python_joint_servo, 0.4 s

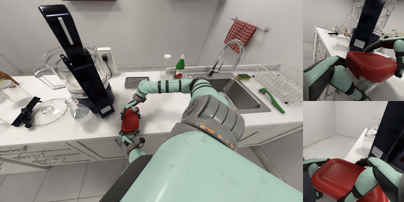R joints 19 68 -36 106 122 -62 6, 349 -237 68, -43 39 -82, 76 65 -9, 81, tips 12 -15 101, 18 93 102, 4 91 105. L joints 16 -5 -77 85 -32 -76 172, 313 -194 20, 45 -78 -44, -87 -50 0, 81, tips 13 10 103, 17 -89 104, 3 -89 105. Torso joints 372. Camera 53 -63 601, 41 -51 -75, -77 -64 2
right.servo_j([0.328, 1.179, -0.623, 1.847, 2.124, -1.084, 0.108])
right.gripper.move(0.081)
right.move_thumb(0.012, -0.015, 0.101)
right.move_index(0.018, 0.093, 0.102)
right.move_middle(0.004, 0.091, 0.105)
left.servo_j([0.285, -0.083, -1.337, 1.476, -0.554, -1.325, 3.003])
left.gripper.move(0.081)
left.move_thumb(0.013, 0.010, 0.103)
left.move_index(0.017, -0.089, 0.104)
left.move_middle(0.003, -0.089, 0.105)
torso.move(0.372)

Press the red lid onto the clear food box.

right.servo_j([0.244, 1.149, -0.559, 1.834, 2.149, -1.034, -0.037])
right.gripper.move(0.079)
right.move_thumb(0.011, -0.010, 0.102)
right.move_index(0.018, 0.086, 0.104)
right.move_middle(0.004, 0.084, 0.106)
left.move_index(0.017, -0.090, 0.104)
